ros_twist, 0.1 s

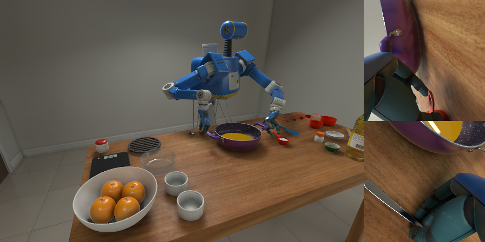R 175 -484 22, -42 6 -90, 78 -49 -40, 14, tips 15 33 124, 21 63 126, 4 61 125. L 544 -262 36, 63 -47 -62, 58 81 -3, 18, tips 15 -23 124, 15 -69 125, 6 -43 74. Base. Camera 822 -1364 515, -63 68 -37, 74 67 -2

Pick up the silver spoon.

right_twist: {linear: {x: 0.002, y: 0.002, z: -0.014}, angular: {x: 0.00, y: 0.00, z: 0.00}}
right_gripper: {position: 0.015}
right_thumb: {thumb_x: 0.000, thumb_y: 0.000, thumb_z: 0.000}
right_index: {index_x: 0.000, index_y: 0.000, index_z: 0.000}
right_middle: {middle_x: 0.000, middle_y: 0.000, middle_z: 0.000}
left_twist: {linear: {x: 0.000, y: 0.000, z: 0.000}, angular: {x: 0.00, y: 0.00, z: 0.00}}
left_gripper: {position: 0.018}
left_thumb: {thumb_x: 0.000, thumb_y: 0.000, thumb_z: 0.000}
left_index: {index_x: 0.000, index_y: 0.000, index_z: 0.000}
left_middle: {middle_x: 0.000, middle_y: 0.000, middle_z: 0.000}
cmd_vel: {linear: {x: 0.000, y: 0.000}, angular: {z: 0.00}}
